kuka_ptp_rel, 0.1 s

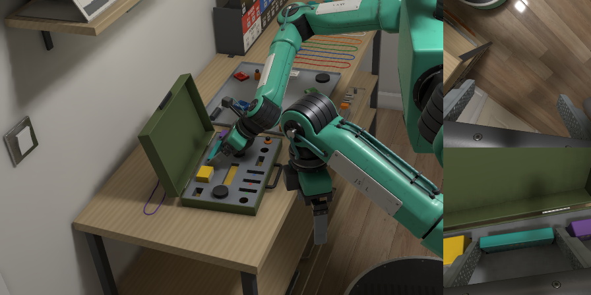R joints 74 27 -102 105 -155 80 100, 639 -82 52, 70 -10 -71, -14 -99 0, 100. L joints 109 97 -81 125 106 -114 49, 342 491 343, -1 0 -100, -30 95 0, 110. Torso joints 662. Base. Camera 295 1333 1118, 19 -79 -59, -98 -16 -10

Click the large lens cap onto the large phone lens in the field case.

R: PTP_REL {A1 1.55, A2 0.52, A3 0.18, A4 1.36, A5 1.50, A6 0.77, A7 -0.23}
L: PTP_REL {A1 0.04, A2 0.00, A3 0.04, A4 -0.01, A5 0.04, A6 -0.06, A7 0.01}
